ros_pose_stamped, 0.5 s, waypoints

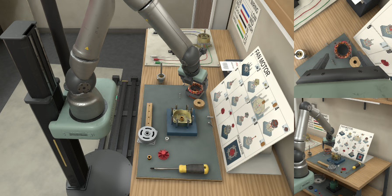R 502 114 92, 23 36 -91, 85 -53 0, 92. Base. Camera 342 -717 802, -5 72 -69, 100 5 -2
pose: {position: {x: 0.5021, y: 0.1137, z: 0.0924}, orientation: {x: -0.853, y: -0.475, z: -0.191, w: 0.104}}
gripper: {position: 0.0920}
base: {forward: 0.0000, left: 0.0000, turn_left: 0.000}

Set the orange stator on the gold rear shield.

pose: {position: {x: 0.5134, y: 0.1342, z: 0.0429}, orientation: {x: -0.853, y: -0.474, z: -0.191, w: 0.104}}
base: {forward: 0.0000, left: 0.0002, turn_left: 0.000}
